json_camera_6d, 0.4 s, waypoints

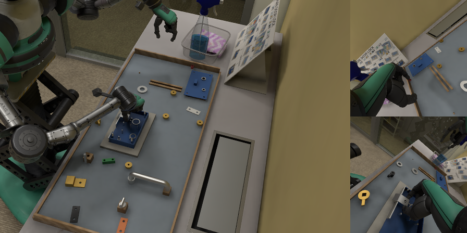R -181 -3 1419, -13 68 72, 24 -69 69, 9, tips 15 29 124, 16 61 125, 6 45 63, -10 43 56, -22 42 51. L -40 -330 1540, -9 69 72, -96 -26 13, 28, tips 15 -17 124, 15 -76 125, 6 -43 74, -9 -40 66, -21 -39 59. Base. Camera 1838, 8 -69 -72
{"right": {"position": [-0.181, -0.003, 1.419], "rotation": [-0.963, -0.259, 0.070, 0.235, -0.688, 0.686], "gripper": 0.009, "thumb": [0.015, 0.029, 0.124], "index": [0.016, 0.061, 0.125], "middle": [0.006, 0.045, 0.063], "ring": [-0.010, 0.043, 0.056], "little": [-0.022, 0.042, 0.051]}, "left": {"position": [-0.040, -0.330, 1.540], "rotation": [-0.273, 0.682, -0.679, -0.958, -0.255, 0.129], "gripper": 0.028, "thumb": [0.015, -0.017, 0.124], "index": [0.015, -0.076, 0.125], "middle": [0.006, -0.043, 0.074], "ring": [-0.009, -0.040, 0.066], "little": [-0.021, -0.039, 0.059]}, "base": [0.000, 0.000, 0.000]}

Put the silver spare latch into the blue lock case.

{"right": {"position": [-0.181, -0.003, 1.419], "rotation": [-0.963, -0.260, 0.070, 0.236, -0.688, 0.686], "gripper": 0.010, "thumb": [0.015, 0.028, 0.124], "index": [0.016, 0.063, 0.125], "middle": [0.006, 0.045, 0.063], "ring": [-0.010, 0.043, 0.055], "little": [-0.021, 0.041, 0.051]}, "left": {"position": [-0.040, -0.330, 1.540], "rotation": [-0.273, 0.682, -0.679, -0.958, -0.255, 0.129], "gripper": 0.028, "thumb": [0.016, -0.017, 0.124], "index": [0.015, -0.076, 0.125], "middle": [0.006, -0.043, 0.075], "ring": [-0.009, -0.040, 0.066], "little": [-0.021, -0.039, 0.060]}, "base": [0.000, 0.000, 0.000]}
